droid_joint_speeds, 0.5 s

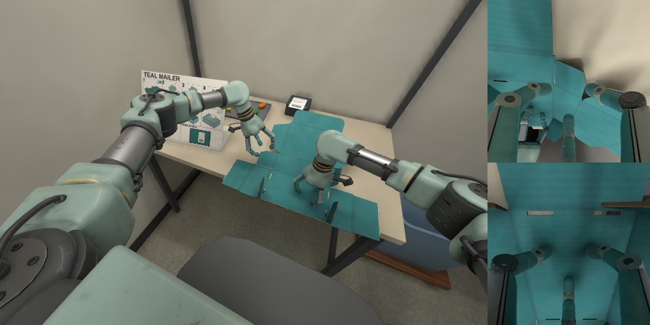R joints 78 10 -94 72 110 -97 -59, 547 -22 17, 0 0 -100, -88 48 0, 56, tips 0 -36 147, 31 18 146, -31 18 146. L joints 83 34 -94 58 134 -78 -100, 642 204 82, 9 -43 -90, 78 59 -20, 55, tips 0 35 147, 31 -18 147, -31 -18 146. Torso joints 339. Base. Camera 95 35 594, 62 29 -73, 42 -91 0

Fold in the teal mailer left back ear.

[0.00, 0.00, 0.00, 0.00, 0.00, 0.00, 0.00, 0.55, 0.000, 0.000, 0.000, 0.001, -0.003, 0.001, -0.003, 0.000, 0.002, 0.01, -0.04, -0.18, 0.16, -0.12, 0.24, 0.30, 0.61, 0.000, 0.000, 0.000, 0.000, 0.000, 0.000, 0.000, 0.000, 0.000, -0.001, 0.000, 0.000, 0.000]
